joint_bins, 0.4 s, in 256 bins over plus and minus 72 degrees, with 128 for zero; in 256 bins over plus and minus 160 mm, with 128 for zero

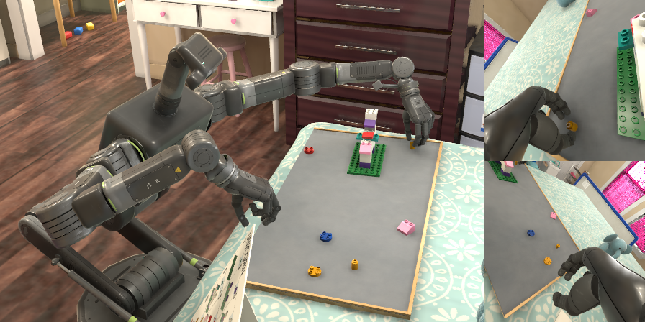R joints 141 63 -88 106 105 -73 4, 558 -231 193, 2 -1 -100, 74 68 1, 28, tips 15 25 124, 24 68 126, 6 68 125, -10 40 66, -21 39 60. L joints 118 59 -87 37 118 -76 -62, 659 553 44, 0 0 -100, -80 60 0, 28, tips 15 -25 124, 23 -68 125, 7 -68 125, -10 -40 66, -21 -39 60. Torso joints 48. Base. Camera 1181 -1218 1000, -48 73 -49, 85 52 -5

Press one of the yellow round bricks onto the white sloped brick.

128 128 128 128 128 128 128 74 128 128 128 128 128 128 128 128 128 128 128 128 128 128 128 126 128 129 128 128 129 127 40 128 124 128 128 131 128 128 133 128 128 128 128 128 128 128 128 128 128 128
